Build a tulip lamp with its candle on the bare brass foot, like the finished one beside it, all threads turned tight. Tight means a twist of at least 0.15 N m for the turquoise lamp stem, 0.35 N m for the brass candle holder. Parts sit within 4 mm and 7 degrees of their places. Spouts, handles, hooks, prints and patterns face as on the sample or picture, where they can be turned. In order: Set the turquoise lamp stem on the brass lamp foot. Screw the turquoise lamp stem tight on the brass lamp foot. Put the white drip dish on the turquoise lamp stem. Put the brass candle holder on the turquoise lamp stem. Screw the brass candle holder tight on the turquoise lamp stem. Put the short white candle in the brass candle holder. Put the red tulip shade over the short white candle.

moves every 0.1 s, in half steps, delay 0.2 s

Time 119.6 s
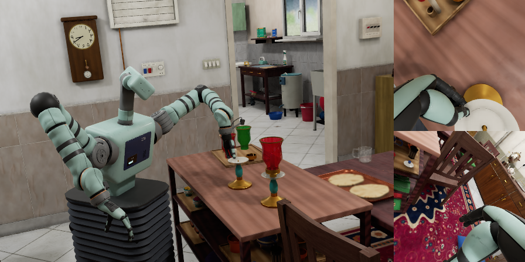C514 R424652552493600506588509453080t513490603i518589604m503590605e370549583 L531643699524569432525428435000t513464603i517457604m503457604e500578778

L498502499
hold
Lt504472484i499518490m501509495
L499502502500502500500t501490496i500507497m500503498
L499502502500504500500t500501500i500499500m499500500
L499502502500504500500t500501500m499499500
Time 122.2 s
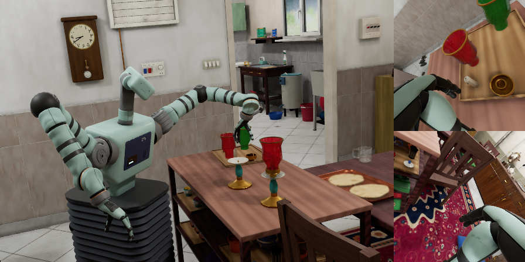C514 R424652552493600506588509453080t513490603i518589604m503590605e371549583 L552637754516598486577479440074t513504604i518418606m504418605e499579779

L521572548513480516500
L513564527509486510500
L504548510507492505500
L498526504
hold
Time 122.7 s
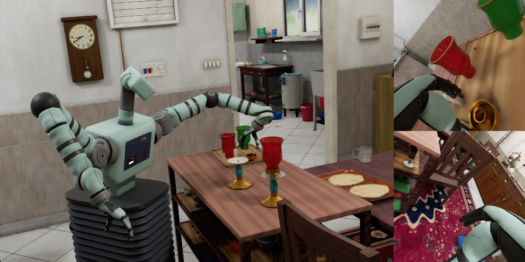C514 R425652553493600506588509453080t513490603i518589604m503590605e371549583 L559653769500600498590499457074t513504604i518418606m504418605e511586768

hold
hold
hold
hold
L497518501
L497532501
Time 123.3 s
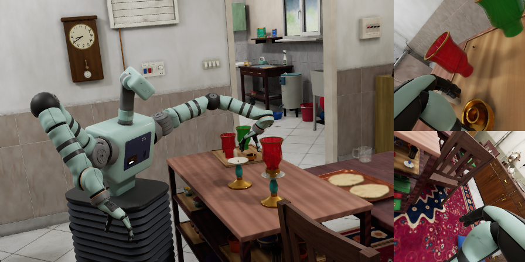C514 R424652553493600506588509453080t513490603i518589604m503590605e371549583 L559656770500600500591500458074t513504604i518418606m504418605e512588767

L498536499
L498534499
L497520501
L497506501
hold
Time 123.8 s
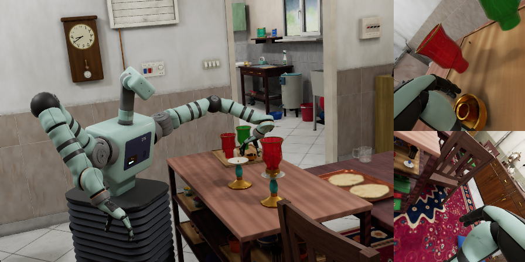C514 R424652553493600506588509453080t513490603i518589604m503590605e371549583 L559663770500600500591500458074t513504604i518418606m504418605e514591766

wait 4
L498500499
hold
hold
hold
Lt500495500i500503500m500505500
hold
Lt500495500i500503500m500505500
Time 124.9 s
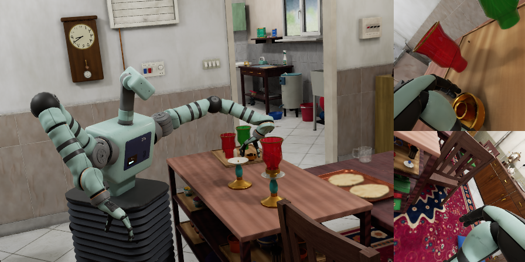C514 R424652553493600506588509453080t513490603i518589604m503590605e371549583 L559663770500600500591500458074t513504604i518418606m504418605e514592766

Lt500496500i500503500m500505500
Lt500495500i500503500m500505500
Li500503500m500505500
Lt500496500i500503500m500505500
Lt500501500i500503500m500505500
Li500503500m500505500
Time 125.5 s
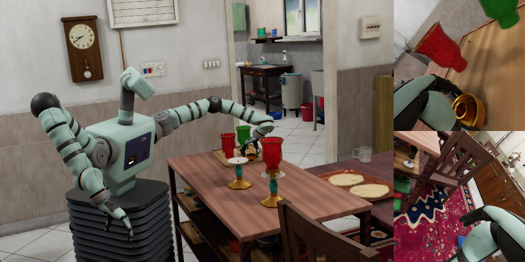C514 R424652553493600506588509453080t513490603i518589604m503590605e371549583 L559663770500600500591500458059t513496605i518424606m504426605e514592766

Li500503500m500505500
Li500503500m500499500
Li500503500
Li500503500m500498500
Li500504500
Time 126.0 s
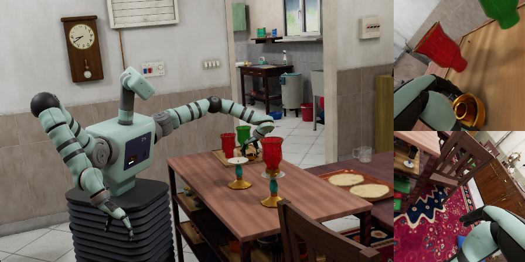C514 R424652553493600506588509453080t513490603i518589604m503590605e371549583 L559663770500600500591500458055t513497605i518428606m504431605e514592766

hold
Li500504500
Lt501484500i500509499m500506499
Lt502466495i500519496m500511498
Lt504453487i499527492m500515496
Lt503456487i499528492
L497494501t504455486i499531491m500516496
L497480501
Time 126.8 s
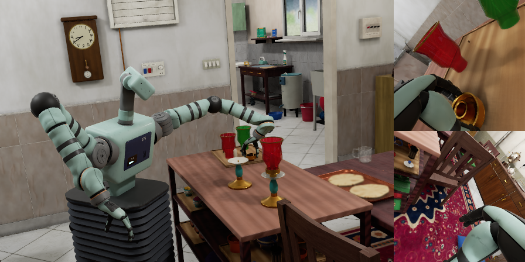C514 R424652553493600506588509453080t513490603i518589604m503590605e371549583 L559663770500600500591500458049t513494605i518432606m504433605e514592766

L496468498m501516496
L496458498
L496456498
L498462499
L498476499
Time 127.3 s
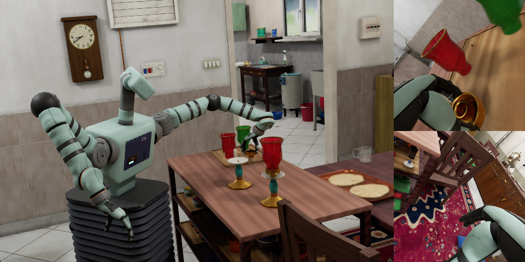C514 R424652553493600506588509453080t513490603i518589604m503590605e371549583 L559657770500600500591500458048t513493605i519432606m503433605e512588767

L498490499
hold
L497502501
hold
hold
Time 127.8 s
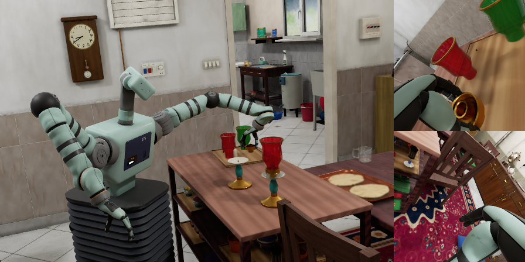C514 R424652553493600506588509453080t513490603i518589604m503590605e371549583 L559651770500600500591500458048t513493605i519432606m503433605e511585767

L496498494500492500500
L494496484500484500500
L488490467500476500500
L482484449500470500500
L478480434500468500500
L475478425500466500500
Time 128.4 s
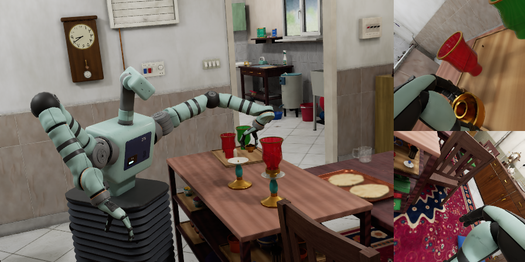C514 R424652553493600506588509453080t513490603i518589604m503590605e371549583 L558650766500600500595500468048t513493605i519432606m503433605e511585767

L473476419498466499500
L472474417497466501500
L471474414499464502500
L472474412500464500500
L472474412498466499500e500490496
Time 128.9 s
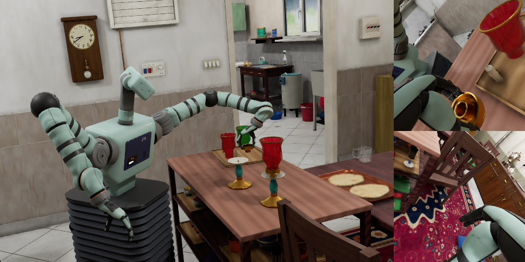C514 R424652553493600506588509453080t513490603i518589604m503590605e371549583 L552643745500600500600500500048t513493605i519432606m503433605e510583768

L470476411497466501500
L471476410497464501500
L472476412498464499500
L473478415498466499500t505456485i498531490
L473480415497466501500
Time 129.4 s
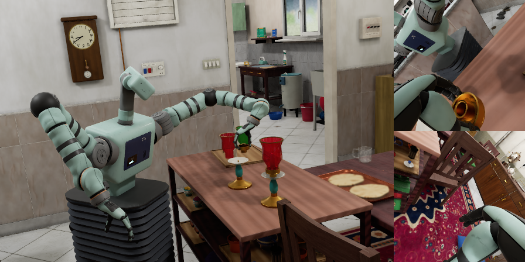C514 R424652552493600506588509453080t513490603i518589604m503590605e370549583 L545636721500600500595500532048t513493605i519432606m503433605e510582768

L473484419497464501500
L475486425498464499500
L477490430498466499500
L480496439498468499500e502490490
L486504461498472499500
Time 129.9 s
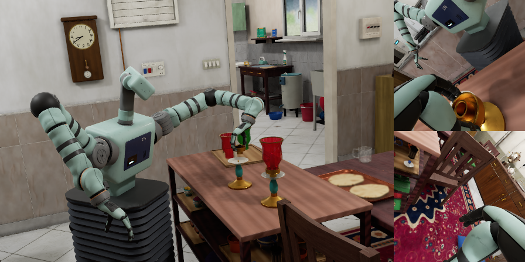C514 R424653552493600506588509453080t513490603i518589604m503590605e370549583 L538631699500600501579500561048t514493605i517432605m503433605e512582765

L493508480497480501500
L497506492497490501500
hold
hold
L497502501
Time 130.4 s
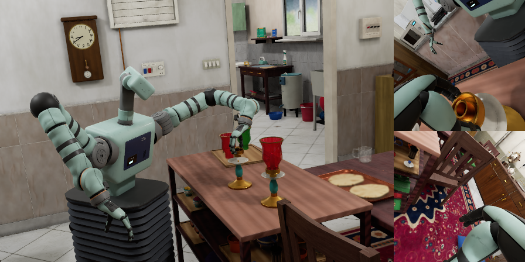C514 R424653552493600506588509453080t513490603i518589604m503590605e370549583 L535631689499600500564501577048t514493605i517432605m503433605e512582764

Lt502456486
L498510499
L498518499
L498518499
L498514499
L498510499
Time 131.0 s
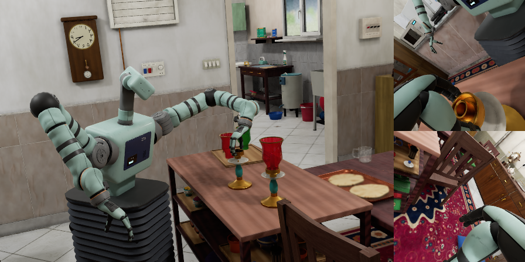C514 R424652552493600506588509453080t513490603i518589604m503590605e370549583 L535633688499600500564501577048t514493605i517432605m503433605e512582764

L497508501501500498500
L497508501
L497508501
hold
Lt502456486
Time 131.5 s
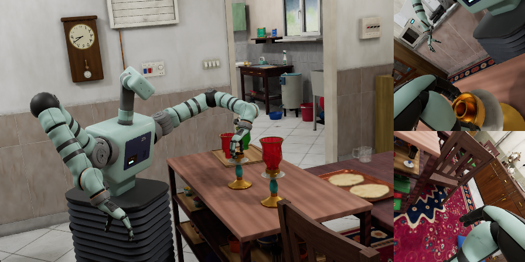C514 R424652552493600506588509453080t513490603i518589604m503590605e370549583 L535636688500600500564500577048t514493605i517432605m503433605e512583764

hold
hold
L497504501500532500500
L497506501500566500500
L497506501500584500500
L496506500500596500500
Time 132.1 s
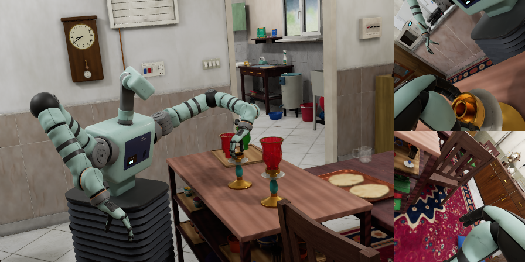C514 R424652553493600506588509453080t513490603i518589604m503590605e370549583 L535636688500600500571500570048t512493605i517433605m503433605e514584762

L496506500500600500500e522482416
L496506500500602500500
L495506502503602499500
L495506502503600499500
L495506502500600500500
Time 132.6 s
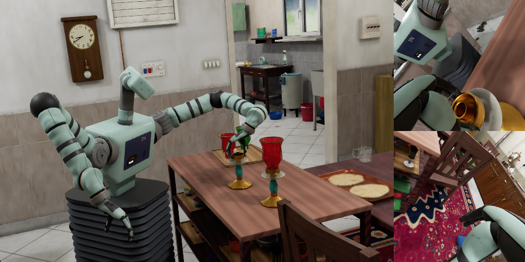C514 R424652552493600506588509453080t513490603i518589604m503590605e370549583 L535636689500600499599500489048t513494605i517433605m503434605e520581743

L497506503500602500500
L497506503502602501500t501455485i500529491m501514496
L497506503503602499500
L497506503501602498500
L497506503500602500500
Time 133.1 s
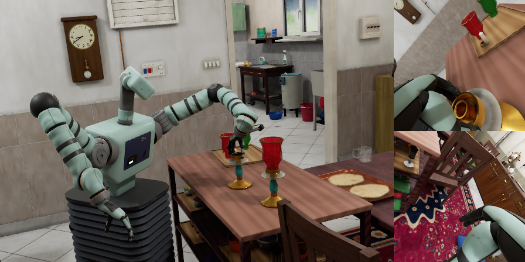C514 R424653552493600506588509453080t513490603i518589604m503590605e370549583 L535636689500600499557500418048t514494605i517433605m503434605e517571730

L498506504502602501500
L498506504502602501500
L498506504500600500500
L498506504500600500500
L498506504500600500500
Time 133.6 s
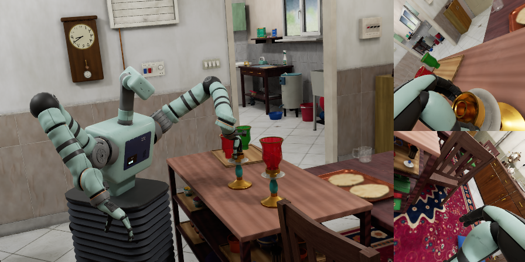C514 R424653552493600506588509453080t513490603i518589604m503590605e370549583 L535636689500600501456501410048t513493604i519433605m504434605e513563734

L498506504499602502500
L498506504499602502500
L497506503500600500500
L497506503500600500500
L498506504500594500500e468532582
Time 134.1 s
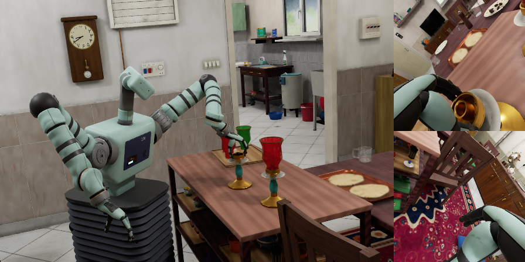C514 R424653552493600506588509453080t513490603i518589604m503590605e370549583 L536636689500600500401500484048t512493604i519433605m504433605e508563754

L498506506498560499500
hold
L498506504
L498506504499500502500
hold
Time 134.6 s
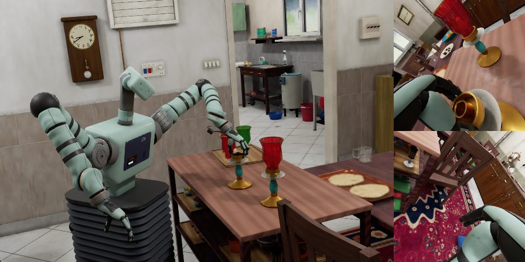C514 R424653552493600506588509453080t513490603i518589604m503590605e371549583 L536636689501600500411501546048t511493604i519432605m504433605e503570770

Lt504457486i498531491m501516496
Lt503466492i498524494m501512497
L497504503500496500500t501488499i499508499m500504499
L496502500500492500500t500501500i500499500m499500500
L496502500500484500500t500501500i500499500m499499500
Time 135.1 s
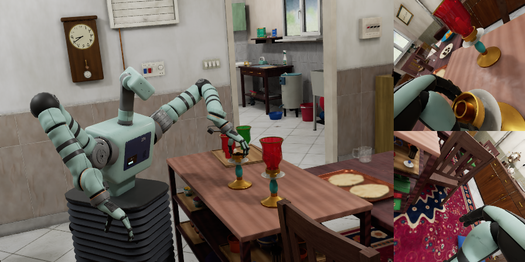C514 R424653552493600506588509453080t513490603i518589604m503590605e371549583 L536636689501600500411501546048t512493604i519432605m504433605e503570770

L496502500499474502500t500502500i500499500m500499500
L497502501499452502500t500502500i500498500m500498500
L497502503500430500500t501505499i500495500m500495500
L499502502501412498500t501506500i499490500m500490500e520460415
L499502502501400498500t501503500i499490500m500490500
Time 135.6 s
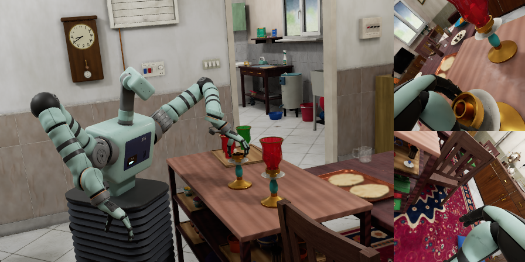C514 R424652553493600506588509453080t513490603i518589604m503590605e371549583 L535636689500600500402500517055t511496604i519429605m504429605e505567764

L499502502500396500500t501500501i499496500m500496500
L499502502502396501500i499502500m500502500
L498502504502396501500t501498500i500504500
L497502503500396500500i500503500
L497502503500396500500t500499500
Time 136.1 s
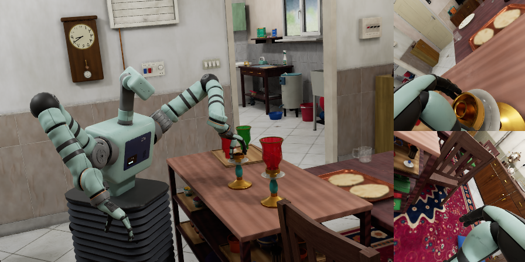C514 R424653552493600506588509453080t513490603i518589604m503590605e371549583 L536636689500600500429500430065t512499605i518421605m504422605e511561741

L498502504500398500500
L498502504500398500500
L498504504500398500500
L498504504500398500500
L497502503500398500500
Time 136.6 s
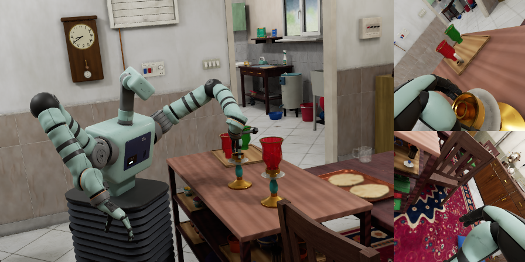C514 R424653552493600506588509453080t513490603i518589604m503590605e370549583 L535636689500600500522500402063t513498605i518423605m504423605e515567729

L497502503500396500500
L497504503500396500500
L497504503500396500500
L497502503500396500500
L497502503498398499500
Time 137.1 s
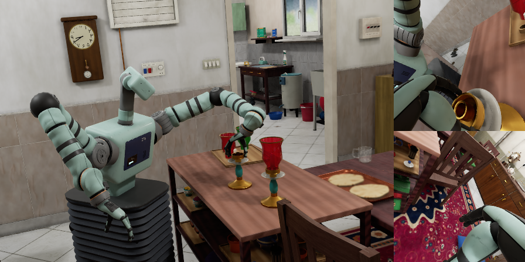C514 R424653552493600506588509453080t513490603i518589604m503590605e370549583 L535636689500600500590500456062t513498605i518423605m504423605e519578737

L497502501498404499500e480510574
L497502501498440499500
L497502501498478499500
hold
hold
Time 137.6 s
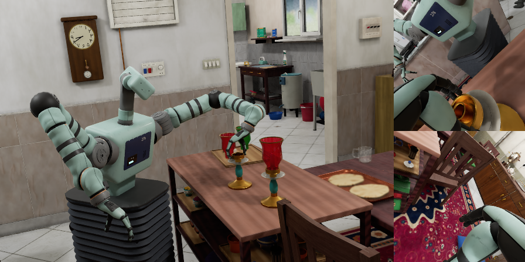C514 R424652553493600506588509453080t513490603i518589604m503590605e370549583 L535636689500600500592500540062t513498605i518423605m504423605e517583754

L498502499500506500500t500497500i500503500m500503500
L497502501500512500500t500492500i500508500m500508500
L499504502500536500500t500498500i500501500m500501500
L499504502501564498500t500489500i500507500m500503500
L497506501501584498500t501474497i499515499m500506499
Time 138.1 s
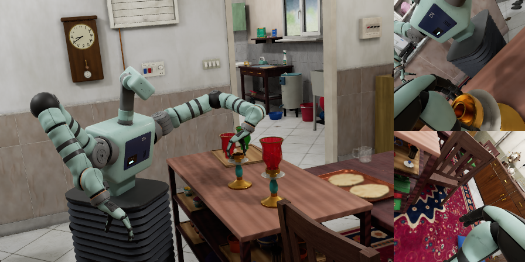C514 R424652552493600506588509453080t513490603i518589604m503590605e370549583 L535636689500600500594501533055t513495605i518428605m504428605e517584754

L498504499500594500500t502459490i499526496m500513498
L496504498500598500500t502457487i499525495m500513497
L496504500500600500500t502455484i499528492m500516496
L496502500503600499500i499529492m500516496
L496502500503600499500
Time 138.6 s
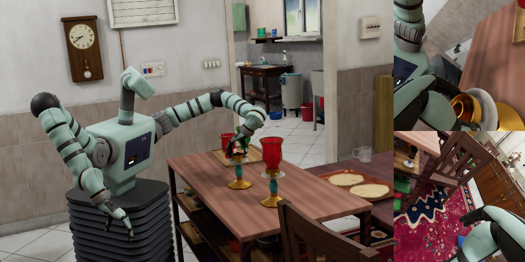C514 R424653552493600506588509453080t513490603i518589604m503590605e370549583 L536637690500600499588500453048t515491605i518431606m503430605e520579738

L494502500502600501500t501457485i499527493m501515497
L495504502500602500500t500463489i499523495m501512498
L497504503500600500500t498471493i500517497m501510498
L497504503502600501500t496478496i500513498m501507499
L495504502502600501500t496481497i500510499m501505499
